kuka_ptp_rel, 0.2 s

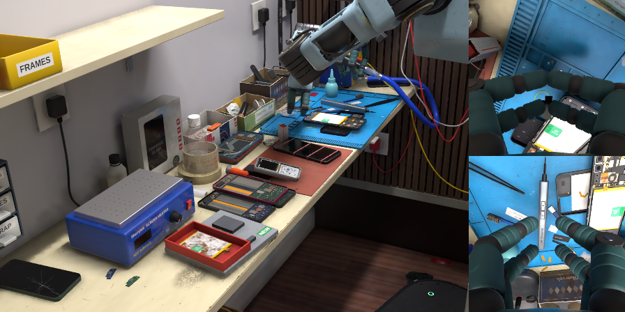R joints 45 35 -55 108 55 -102 -42, 444 -133 120, 5 2 -100, -16 99 1, 17, tips 19 -16 131, 19 17 131, -19 17 131, -19 -18 131. L joints 52 10 -69 72 -137 98 6, 487 64 33, 1 21 -98, 66 -74 -15, 0, tips 19 7 108, 19 -6 108, -19 -9 109, -19 9 108. Torso joints 690. Base. Camera -528 1255 645, 66 -62 -42, -70 -71 -5

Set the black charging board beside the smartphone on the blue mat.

R: PTP_REL {A1 -1.11, A2 -0.22, A3 2.05, A4 -2.35, A5 1.12, A6 -1.12, A7 6.70}
R: GRIP(8.4)
R: SET_thumb({thumb_x 0.0, thumb_y 1.3, thumb_z 0.1})
R: SET_index({index_x 0.0, index_y -1.9, index_z -0.1})
R: SET_middle({middle_x 0.0, middle_y -1.5, middle_z -0.1})
R: SET_ring({ring_x 0.0, ring_y 1.4, ring_z -0.1})
L: PTP_REL {A1 0.14, A2 2.44, A3 -1.42, A4 5.78, A5 0.76, A6 -1.39, A7 -6.04}
